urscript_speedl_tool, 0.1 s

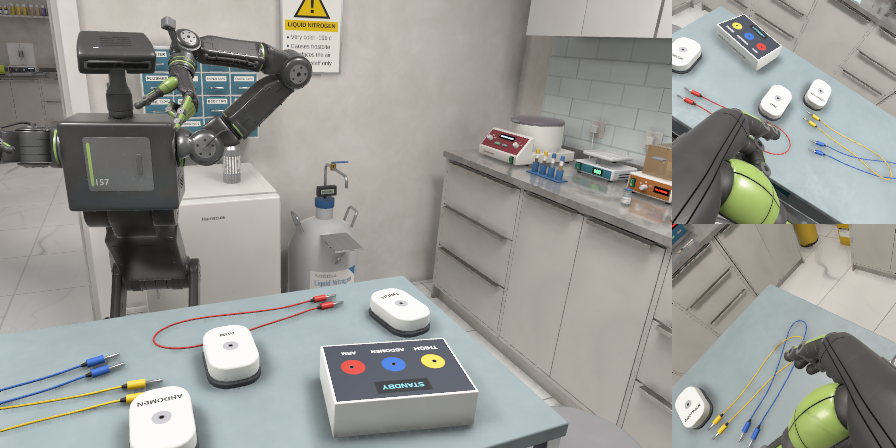R -646 242 911, 75 57 -32, -56 32 -76, 96, tips 15 -12 123, 21 106 124, 4 106 125, -13 107 122, -28 104 102. L -389 182 1147, -55 61 -56, -83 -33 46, 72, tips 15 12 123, 16 -105 124, 6 -44 74, -10 -40 66, -22 -39 60. Base. Camera 608, 1 35 94, 100 -3 0

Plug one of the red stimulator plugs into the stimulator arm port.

speedl(in_tool([0.000, 0.000, 0.000, 0.00, 0.00, 0.00]), a=5) # right
rq_move(0) # right
set_thumb([0.000, 0.000, 0.000]) # right
set_index([0.000, 0.000, 0.000]) # right
set_middle([0.000, 0.000, 0.000]) # right
set_ring([0.000, 0.000, 0.000]) # right
set_little([0.000, 0.000, 0.000]) # right
speedl(in_tool([0.015, 0.006, 0.062, -0.82, 0.36, -1.16]), a=5) # left
rq_move(64) # left
set_thumb([0.000, 0.000, 0.000]) # left
set_index([0.000, 0.000, 0.000]) # left
set_middle([0.000, 0.000, 0.000]) # left
set_ring([0.000, 0.000, 0.000]) # left
set_little([0.000, 0.000, 0.000]) # left
set_base([0.000, 0.000, 0.00])
